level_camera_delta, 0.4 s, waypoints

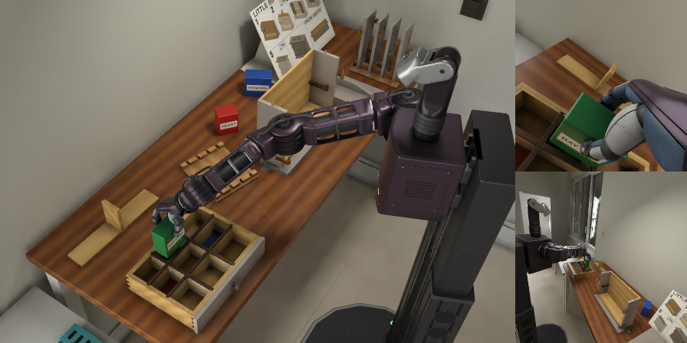R -213 1251 994, -7 99 -13, -82 2 57, 42, tips 13 11 105, 20 66 105, 6 66 105, -9 36 47, -18 35 43. Base. Camera 1396, 1 72 69, 100 -2 0

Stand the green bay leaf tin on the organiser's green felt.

R500509500500500500485t501517497i500492499m500491498r500499500l500500500
